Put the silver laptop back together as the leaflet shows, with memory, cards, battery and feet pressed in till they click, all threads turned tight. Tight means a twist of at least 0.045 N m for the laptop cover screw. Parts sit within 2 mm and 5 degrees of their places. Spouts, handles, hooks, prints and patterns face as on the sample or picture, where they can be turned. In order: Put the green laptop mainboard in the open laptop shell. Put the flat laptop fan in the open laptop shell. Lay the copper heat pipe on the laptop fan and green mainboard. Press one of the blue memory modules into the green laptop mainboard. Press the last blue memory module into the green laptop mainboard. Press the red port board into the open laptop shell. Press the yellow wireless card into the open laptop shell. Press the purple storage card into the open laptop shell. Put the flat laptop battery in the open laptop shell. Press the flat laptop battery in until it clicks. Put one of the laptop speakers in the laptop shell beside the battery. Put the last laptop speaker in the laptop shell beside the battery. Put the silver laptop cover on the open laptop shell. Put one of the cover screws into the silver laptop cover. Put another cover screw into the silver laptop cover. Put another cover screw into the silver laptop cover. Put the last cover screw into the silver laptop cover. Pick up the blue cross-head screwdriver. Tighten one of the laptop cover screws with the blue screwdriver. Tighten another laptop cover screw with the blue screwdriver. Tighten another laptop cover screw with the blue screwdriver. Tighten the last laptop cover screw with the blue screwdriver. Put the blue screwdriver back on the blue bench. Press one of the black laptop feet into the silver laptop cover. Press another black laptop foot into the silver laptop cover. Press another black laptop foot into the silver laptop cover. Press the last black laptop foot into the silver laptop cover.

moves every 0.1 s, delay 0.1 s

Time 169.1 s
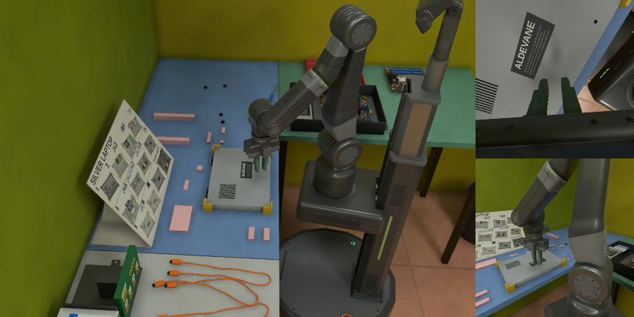C540 R520775561500600499592500540018e581647564

R496500555501513500500
R495500555501513500500
R495500555501513500500
R495500555501514500500
R495500555502514500500
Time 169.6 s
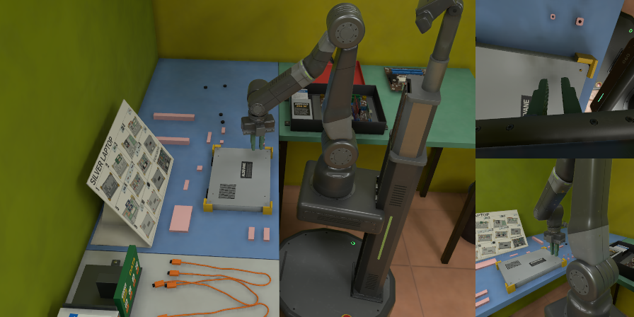C540 R518775590500600499599500516018e576647567

R495500554502513500500
R496505548501511500500
R497511540501510500500
R498515525501506499500
R499514510
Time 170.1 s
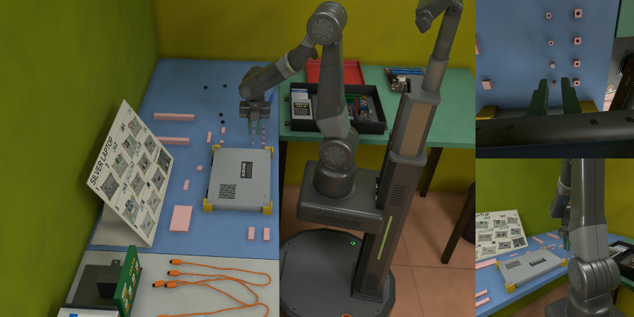C540 R516778614500600500600500495018e564649575

R500508502
hold
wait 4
R501500499
hold
hold
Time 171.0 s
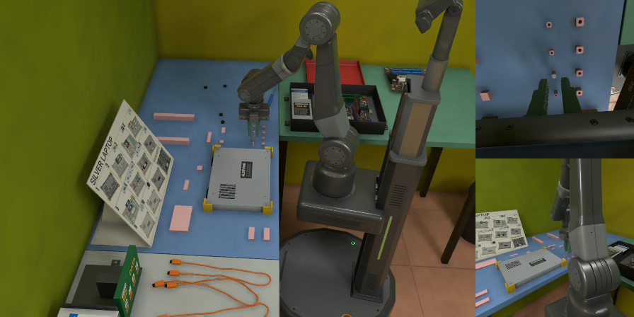C540 R516781616501600500600499494018e560650578

hold
R500504499500501501500
R499507500
R499508500
R500507500
hold
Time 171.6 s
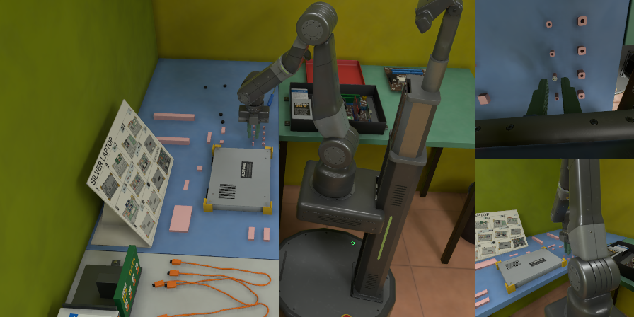C540 R516784616500600500600500493018e558651579

hold
hold
R500500499500500500497
R500500499500500500496
hold
R501500500500500501497
